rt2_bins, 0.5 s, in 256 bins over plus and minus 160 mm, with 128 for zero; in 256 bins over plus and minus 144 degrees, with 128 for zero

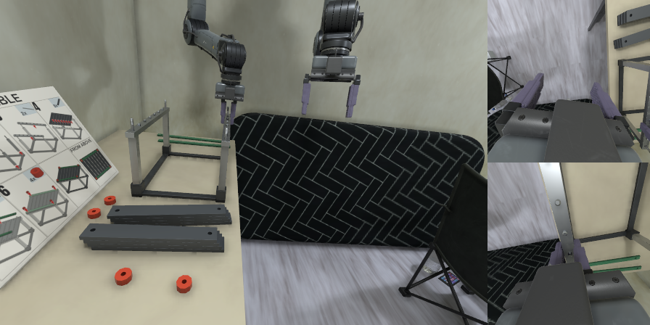R 240 1 197, 0 -1 -100, 36 -93 1, 21. L 373 312 301, 20 10 -97, 1 -99 -10, 94. Base. Camera 960 284 381, -88 -25 -40, -32 94 12

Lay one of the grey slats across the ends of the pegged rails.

0 128 128 132 128 128 128 157 128 128 128 128 128 128 0 128 128 128
